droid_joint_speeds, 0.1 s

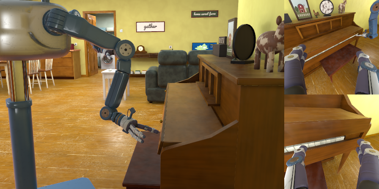R joints 71 16 92 -142 -85 -78, 401 -507 758, 51 -80 -31, -82 -56 11, 126, tips 0 -75 146, 12 74 147, -12 74 147. L joints 116 43 68 53 -78 -53, 618 333 1065, 34 -89 -29, -94 -32 -12, 126, tips 0 75 145, 12 -74 147, -12 -74 147. Torso joints 811. Camera -166 -1504 1181, 46 86 -20, 88 -47 -1

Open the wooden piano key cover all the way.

[-0.10, -0.04, -0.24, 0.05, 0.13, -0.07, 0.00, 0.000, 0.000, 0.000, 0.000, 0.000, 0.000, 0.000, 0.000, 0.000, 0.01, 0.00, 0.01, 0.00, 0.01, 0.00, 0.00, 0.000, 0.000, 0.000, 0.000, 0.000, 0.000, 0.000, 0.000, 0.000, -0.001]
